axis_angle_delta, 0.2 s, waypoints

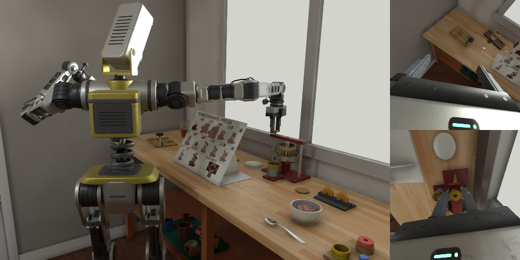R 275 -709 211, 0 0 -100, 63 -78 0, 35. L 515 214 380, 63 -44 -64, -58 -82 0, 110. Base. Camera -1215 -235 551, 97 -5 -22, -5 -100 0

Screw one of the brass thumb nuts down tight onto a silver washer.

right position: 0.0 0.0 0.0; rotation: -0.01 -0.02 1.00 27.0
left position: 0.0 0.0 0.0
base: 0.0 0.0 0.0
